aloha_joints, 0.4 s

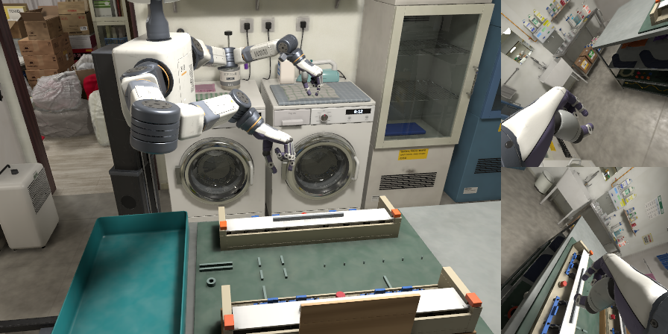R joints 99 66 -109 140 35 -76 68, 467 -249 184, 19 -26 -95, 97 20 14, 18, tips 15 24 125, 15 70 126, 6 43 74, -10 40 66, -21 39 59. L joints 34 70 -23 110 68 -65 10, 552 370 214, 11 1 -99, -94 31 -11, 7, tips 15 -31 124, 15 -62 125, 6 -43 74, -10 -40 66, -22 -39 59. Torso joints 779. Camera 522 -1235 717, -13 87 -47, 99 14 -1
[0.594, 1.216, -0.402, 1.919, 1.194, -1.137, 0.170, 0.07, 0.015, -0.031, 0.124, 0.015, -0.062, 0.125, 0.006, -0.043, 0.074, -0.010, -0.040, 0.066, -0.022, -0.039, 0.059, 1.721, 1.160, -1.906, 2.441, 0.607, -1.332, 1.179, 0.18, 0.015, 0.024, 0.125, 0.015, 0.070, 0.126, 0.006, 0.043, 0.074, -0.010, 0.040, 0.066, -0.021, 0.039, 0.059, 0.779]

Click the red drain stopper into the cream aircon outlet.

done
